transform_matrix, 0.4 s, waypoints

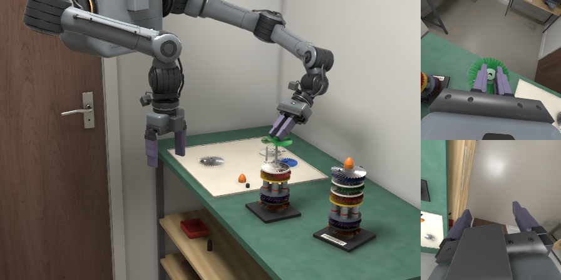R 464 -266 309, 0 0 -100, 0 -100 0, 94. L 518 170 266, -15 -75 -64, -98 19 0, 19. Base. Camera 1518 -1387 893, -59 73 -33, 78 63 0
right matrix: 1.000 -0.001 0.000 0.464 -0.001 -1.000 0.000 -0.266 0.000 0.000 -1.000 0.309; gripper: 0.094
left matrix: -0.125 -0.981 -0.147 0.518 -0.631 0.194 -0.751 0.170 0.765 -0.001 -0.644 0.266; gripper: 0.019
base: 0.000 0.000 0.000

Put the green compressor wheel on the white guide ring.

left matrix: -0.133 -0.981 -0.141 0.518 -0.654 0.194 -0.731 0.170 0.745 -0.005 -0.667 0.256; gripper: 0.000
